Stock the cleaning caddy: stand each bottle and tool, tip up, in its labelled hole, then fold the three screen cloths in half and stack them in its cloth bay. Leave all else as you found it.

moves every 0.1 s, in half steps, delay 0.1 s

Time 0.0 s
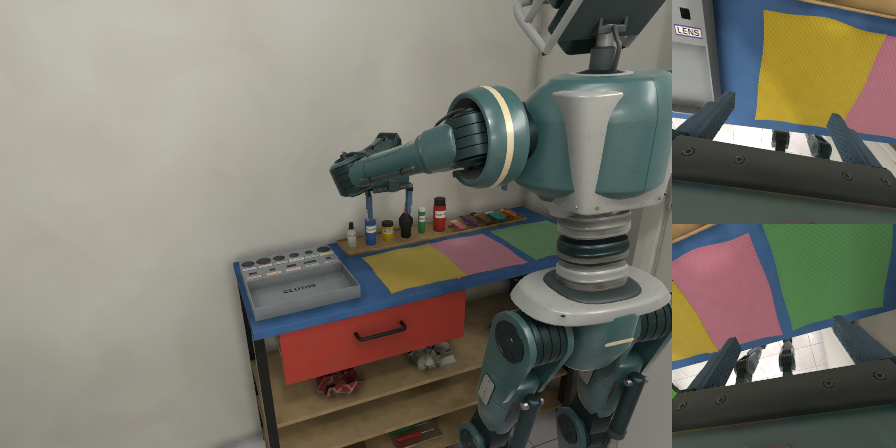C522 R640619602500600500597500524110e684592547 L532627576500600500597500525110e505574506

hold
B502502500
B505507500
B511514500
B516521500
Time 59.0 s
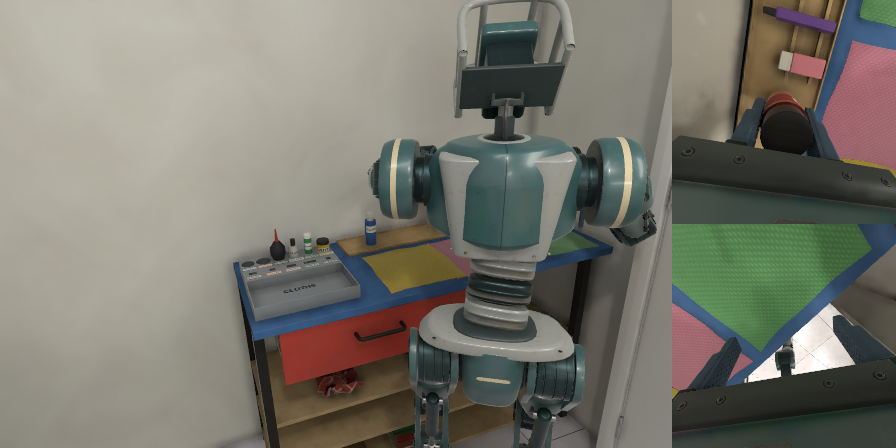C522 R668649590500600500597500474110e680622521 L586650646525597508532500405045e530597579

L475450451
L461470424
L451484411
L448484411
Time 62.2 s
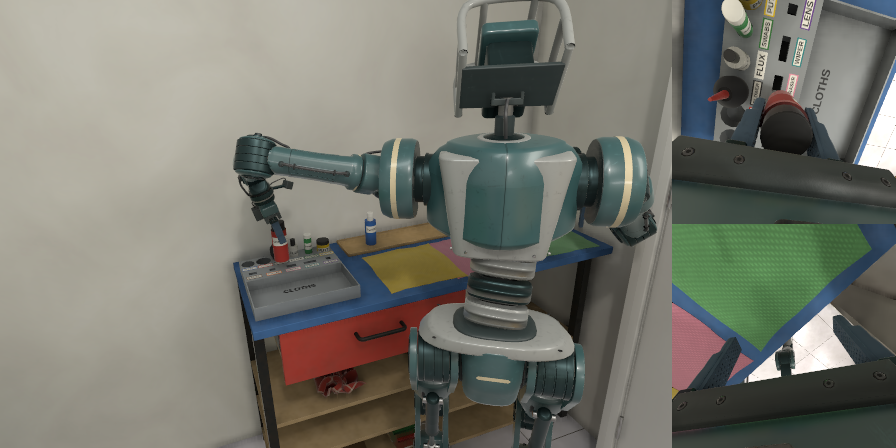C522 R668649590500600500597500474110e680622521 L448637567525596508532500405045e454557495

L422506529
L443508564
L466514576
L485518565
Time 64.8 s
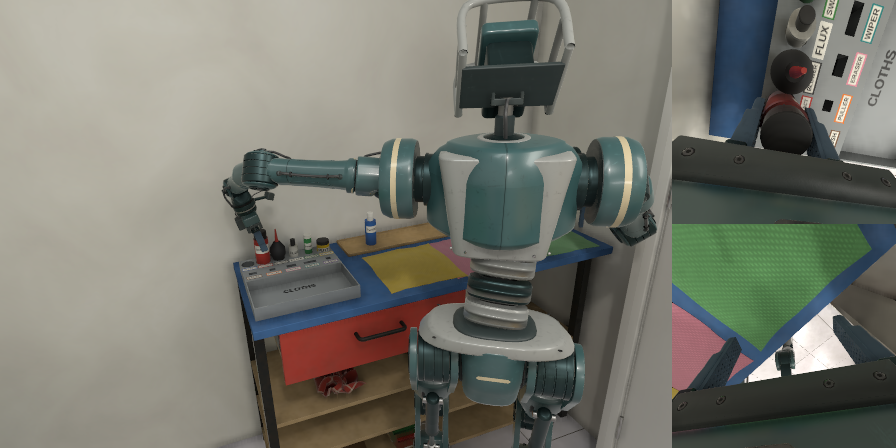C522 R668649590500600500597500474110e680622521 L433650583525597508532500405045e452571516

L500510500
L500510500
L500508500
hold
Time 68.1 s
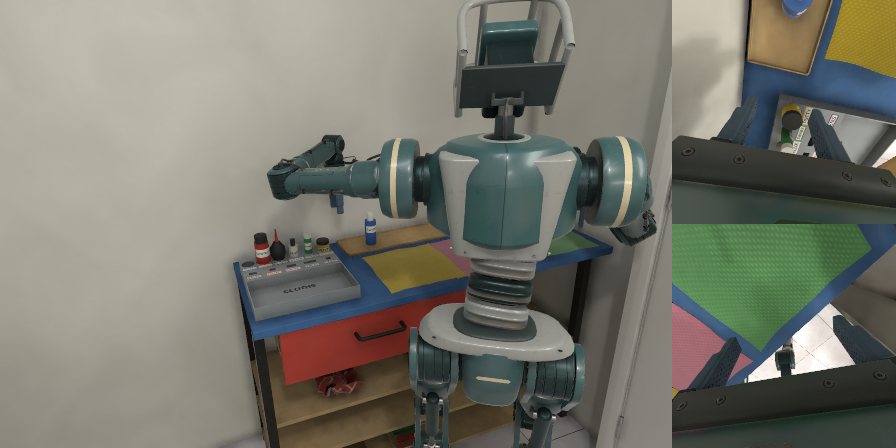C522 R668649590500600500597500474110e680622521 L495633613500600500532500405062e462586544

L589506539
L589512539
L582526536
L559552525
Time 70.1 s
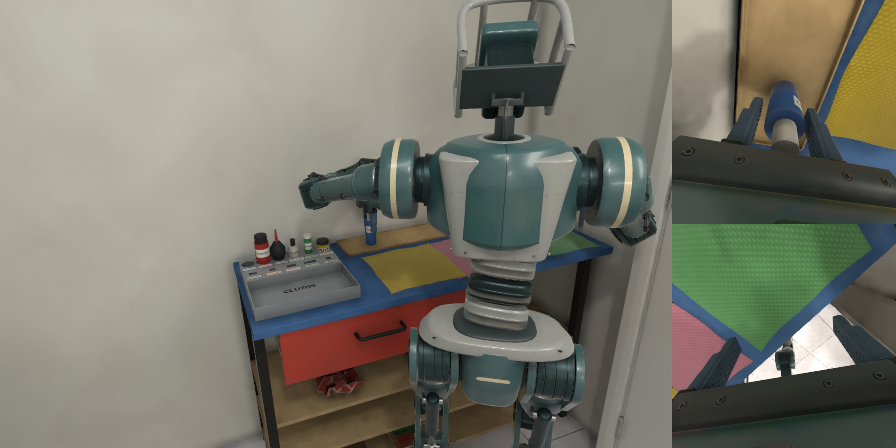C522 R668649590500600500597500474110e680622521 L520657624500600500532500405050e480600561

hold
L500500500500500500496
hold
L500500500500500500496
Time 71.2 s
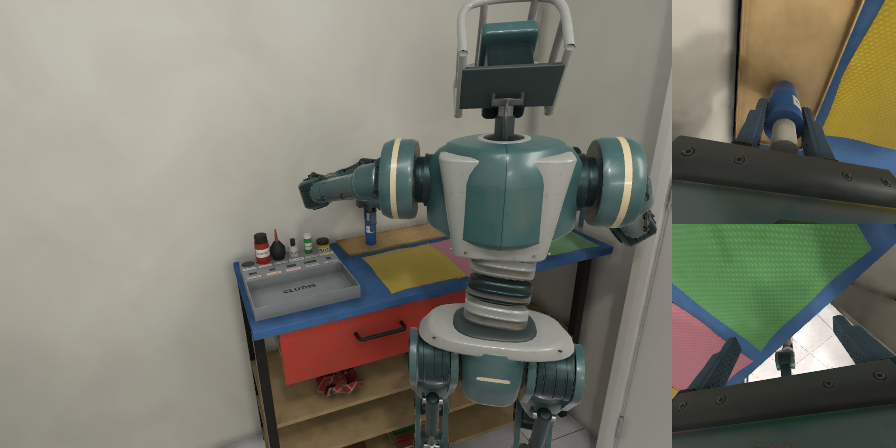C522 R668649590500600500597500474110e680622521 L520657624500600500532500405038e480600561

L496448492
L489440478
L474450450
L461470424500500500500
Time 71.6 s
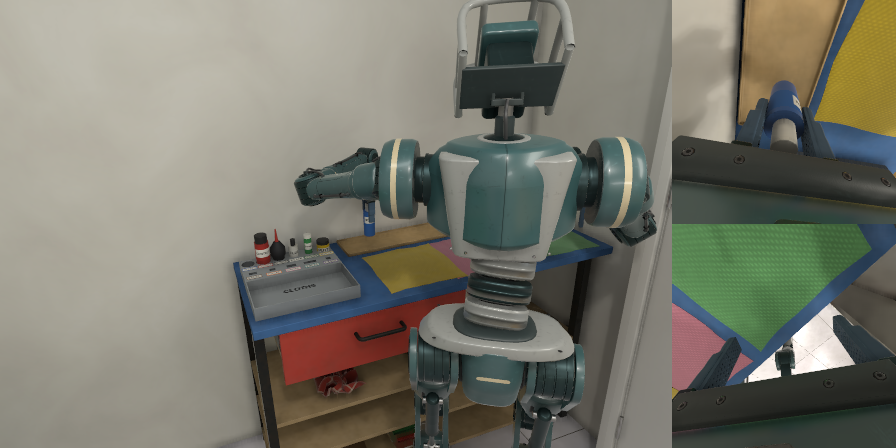C522 R668649590500600500597500474110e680622521 L519646621500600500532500405038e478597560

L454482411
L454484411
L453486412
L449488414
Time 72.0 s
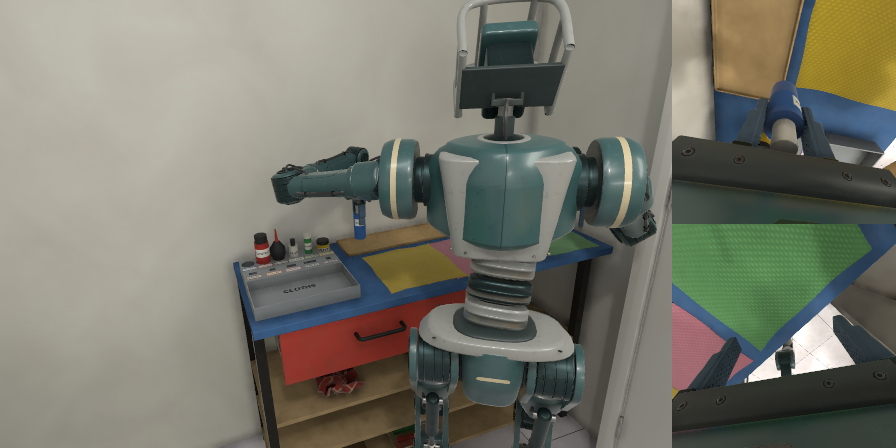C522 R668649590500600500597500474110e680622521 L509642602500600501532501405038e464590546

L441490418
L431490426
L423492437
L415494446e484432415
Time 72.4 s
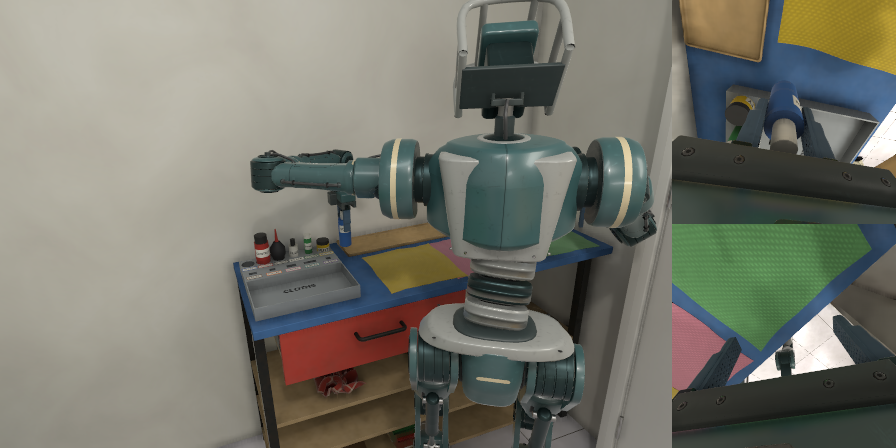C522 R668649590500600500597500474110e680622521 L496640586500600500532500405038e454575527

L409498457
L405498464
L404500468
L404500468
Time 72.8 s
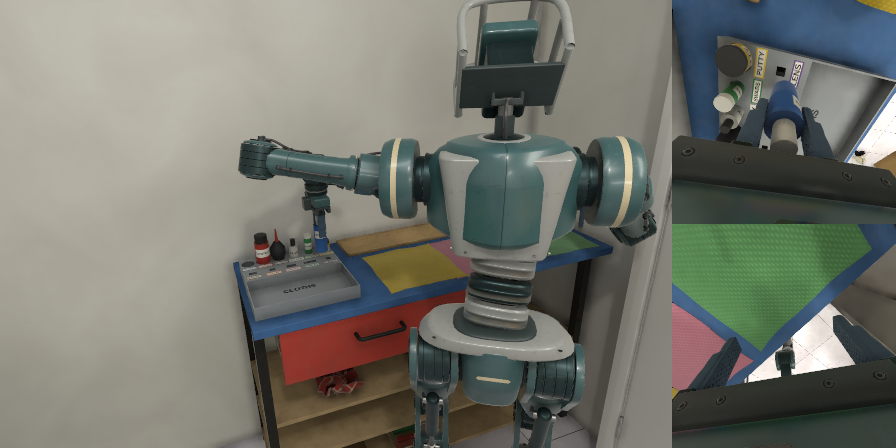C522 R668649590500600500597500474110e680622521 L477639576500600500532500405038e452562511

L404500468
L404498468
L403498470
L403498470
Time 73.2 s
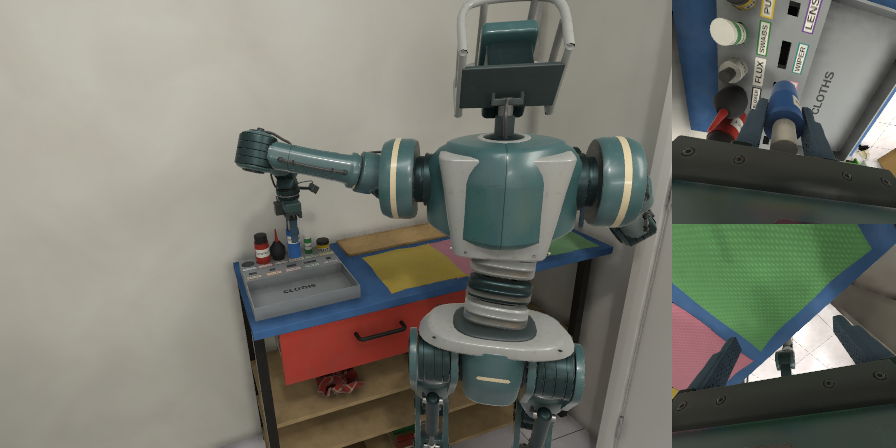C522 R668649590500600500597500474110e680622521 L456639570500600500532500405038e453556501

L404500468
L403500470
L403500480
L407502497
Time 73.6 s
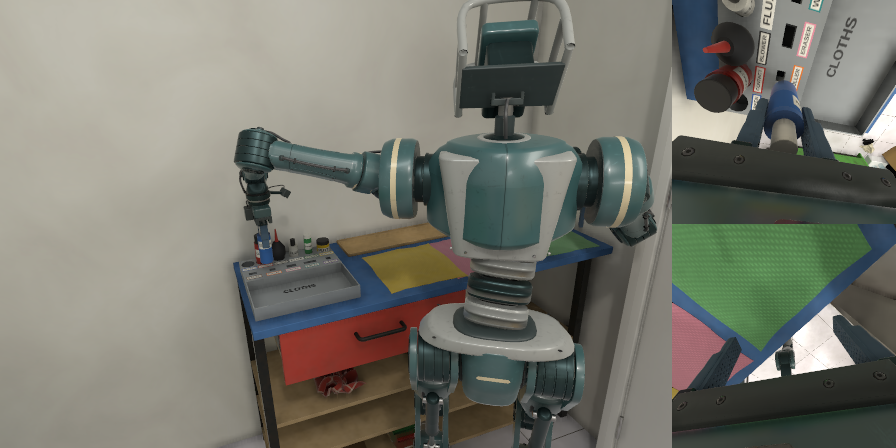C522 R668649590500600500597500474110e680622521 L436639563500600500532500405038e454555497

L425506535
L446508567
L466514576
L482518566
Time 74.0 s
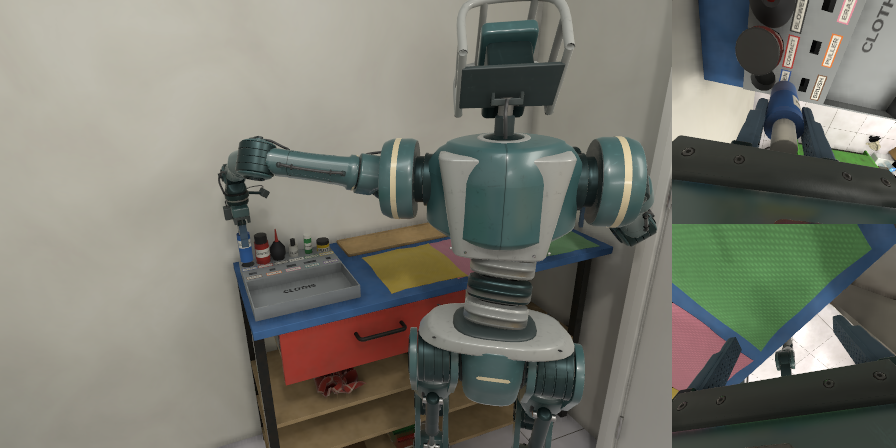C522 R668649590500600500597500474110e680622521 L421640572500600500532500405038e452561505

L497522539
L503522515
L503514503
hold
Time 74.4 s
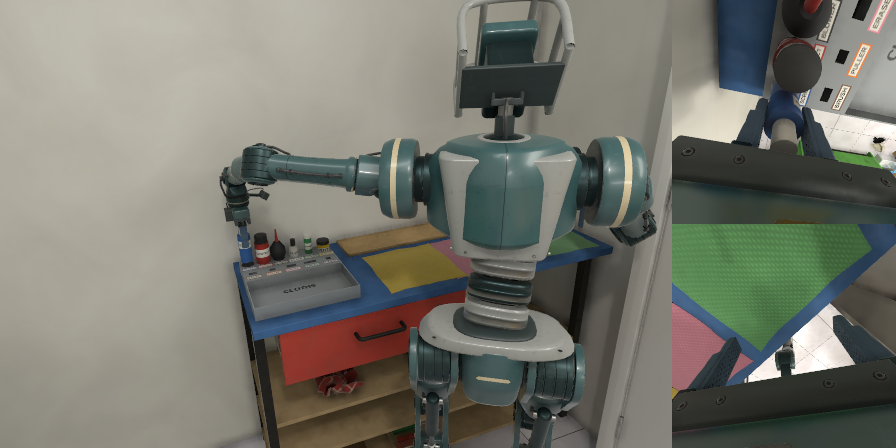C522 R668649590500600500597500474110e680622521 L420645578500600500532500405038e452567514

hold
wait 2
L500502500
L500504500
L500508500
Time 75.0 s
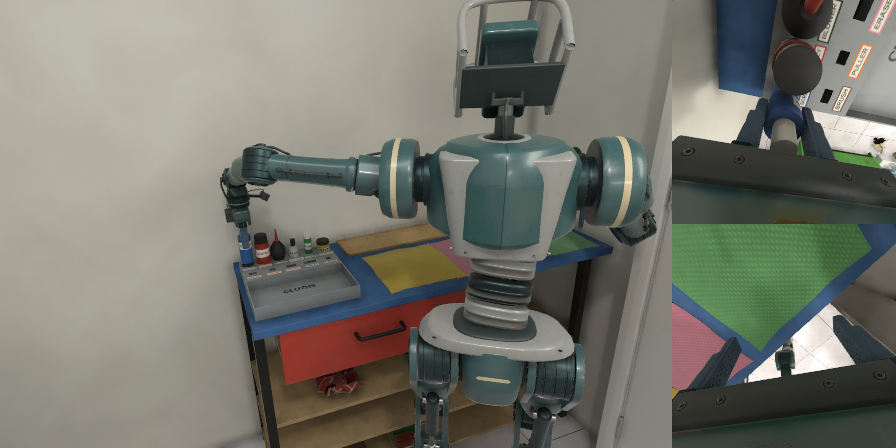C522 R668649590500600500597500474110e680622521 L420646578500600500532500405038e452567515

L500510500
L500510500
L500510500
L500510500
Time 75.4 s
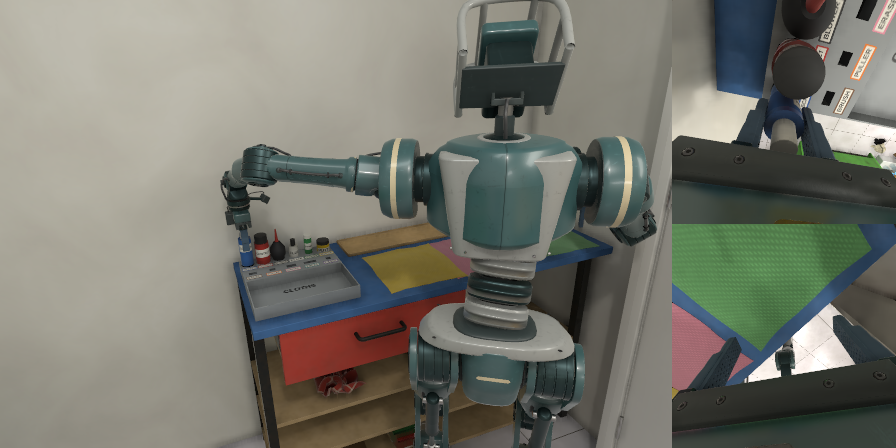C522 R668649590500600500597500474110e680622521 L420648578500600500532500405038e452568515

L500512500
L500512500
L500512500
L501510498
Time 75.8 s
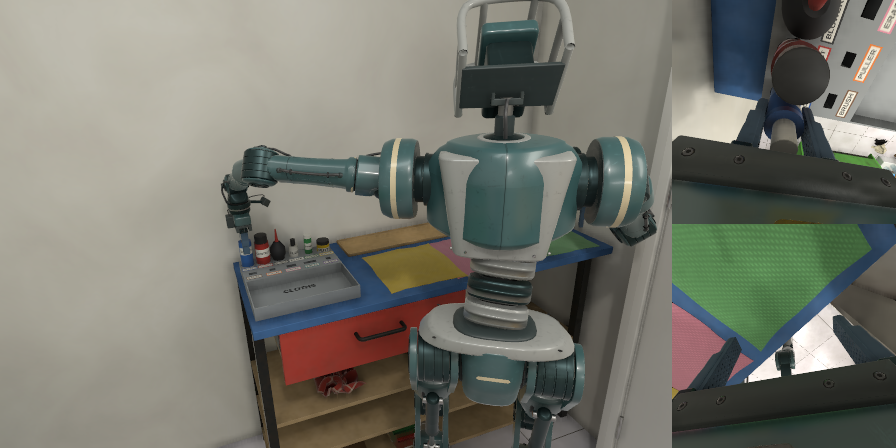C522 R668649590500600500597500474110e680622521 L420650579500600500532500405038e452568516

L501510498
L500510500
L500512500
L500512500
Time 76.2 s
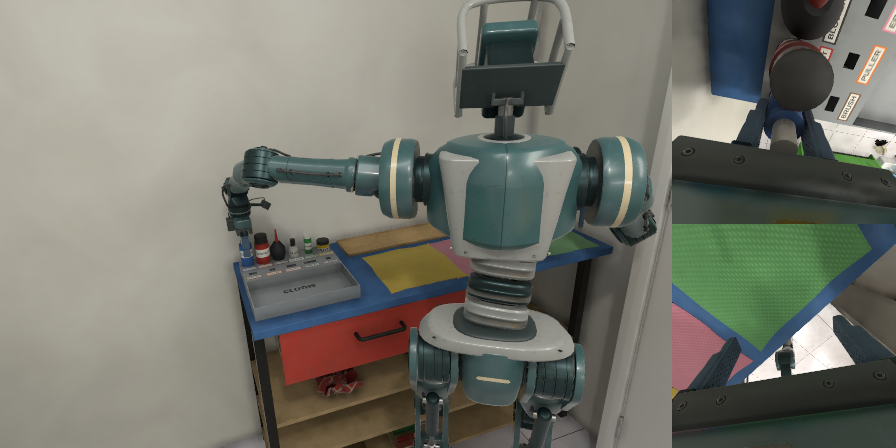C522 R668649590500600500597500474110e680622521 L420653578500600500532500405038e452569517

L500510500
L500508500
L500508500
L500506500
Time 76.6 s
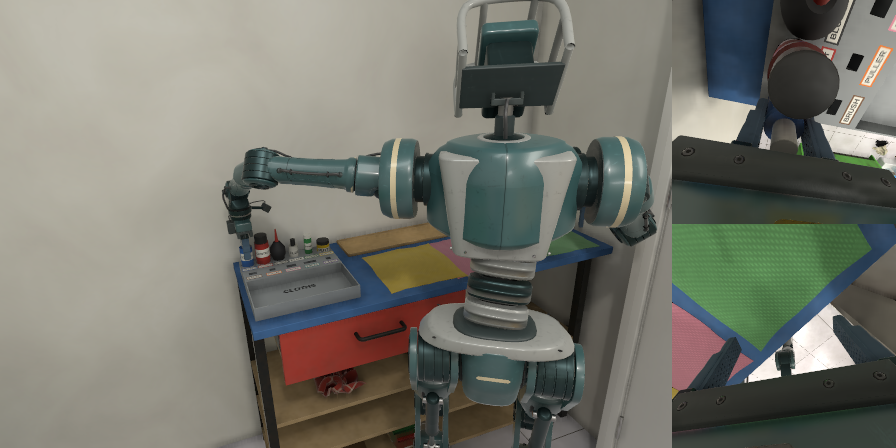C522 R668649590500600500597500474110e680622521 L420655578500600500532500405038e452570518

hold
L500500500
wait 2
L500500500500500500518
hold
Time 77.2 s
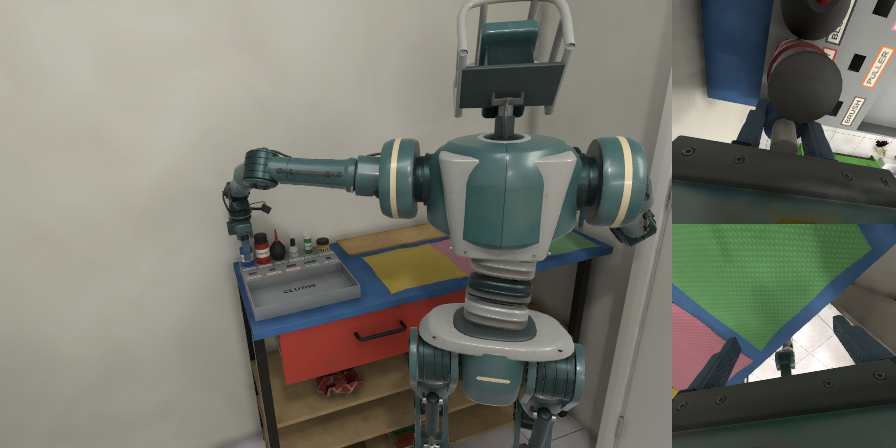C522 R668649590500600500597500474110e680622521 L420656578500600500532500405038e452570518

hold
hold
hold
hold
L500486500
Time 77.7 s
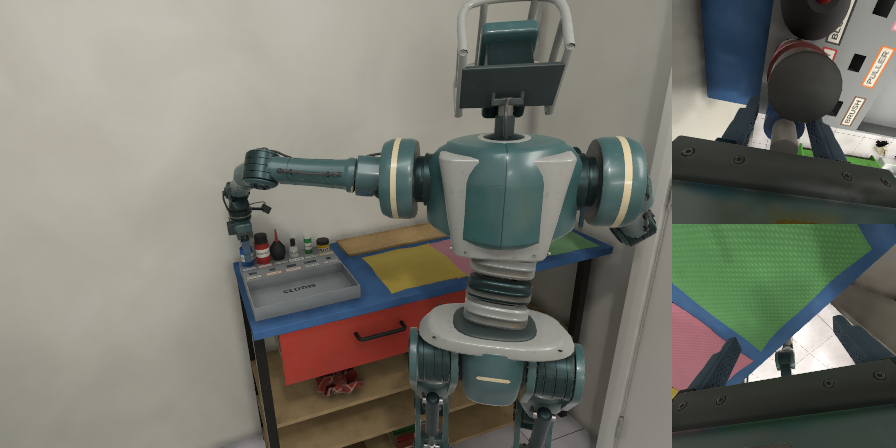C522 R668649590500600500597500474110e680622521 L420656578500600500532500405056e452570518

L500468500
L500448500
L500434500
L503418500
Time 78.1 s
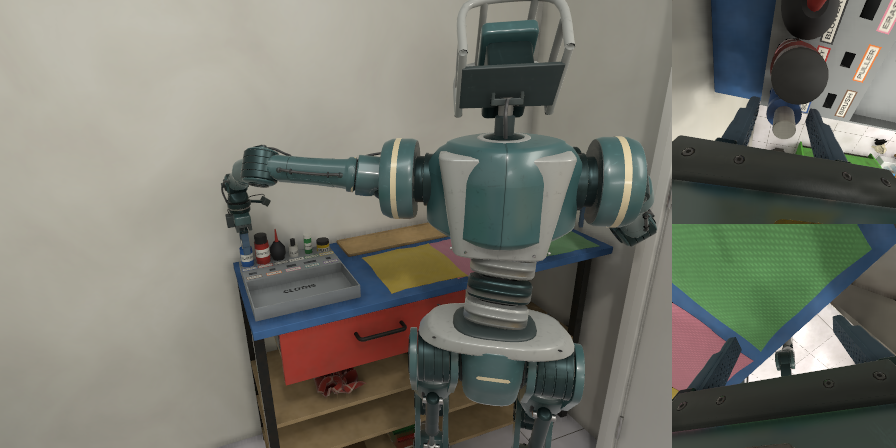C522 R668649590500600500597500474110e680622521 L420648578500600500532500405056e452568516

L511412499500500500497
L539430496e499482466
L569456492
L589480490
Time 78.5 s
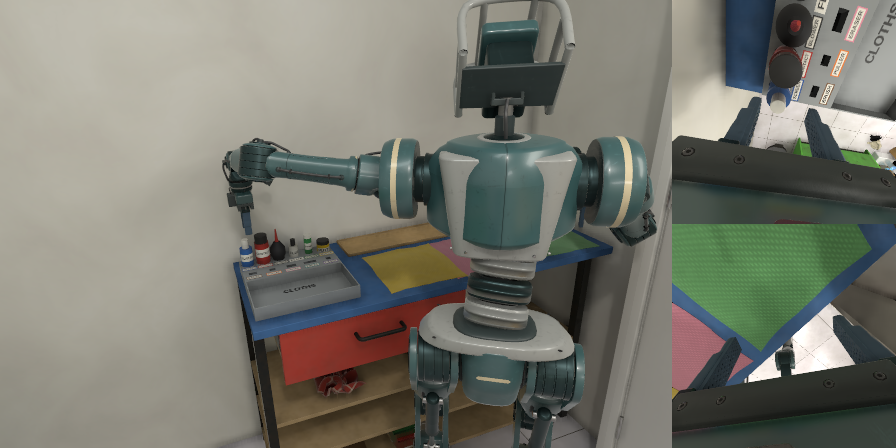C522 R668649590500600500597500474110e680622521 L426632578499600500532501405053e452564510

L594492489498500499496
L597496489
L597496489500500497496
L597496489
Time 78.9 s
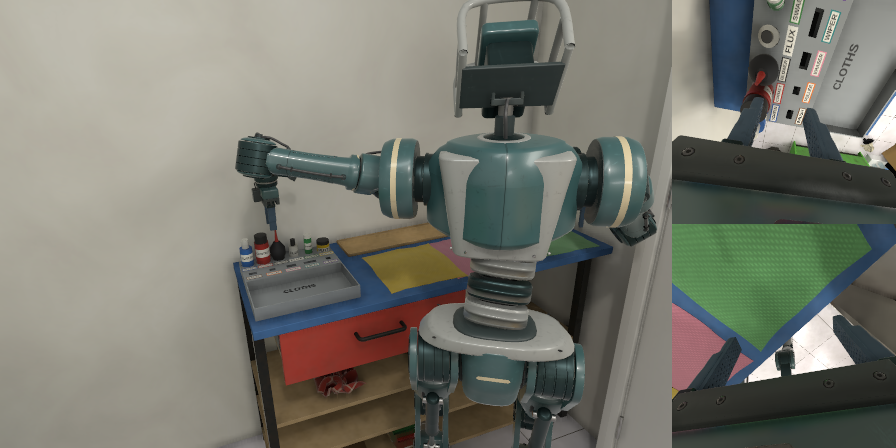C522 R668649590500600500597500474110e680622521 L445630576499600500532500405045e452559503

L597498489
L596498490
L593496491500500500496
L584496491
